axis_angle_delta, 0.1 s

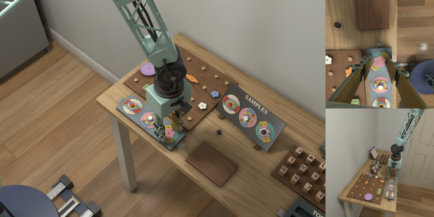R 620 -424 43, 0 0 -100, -98 18 0, 49. Base. Camera 75 -903 1185, 43 40 -81, 67 -74 -1

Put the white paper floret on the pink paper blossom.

position: 0.0 0.0 0.0; gripper: 5.4
base: 0.0 0.0 0.0
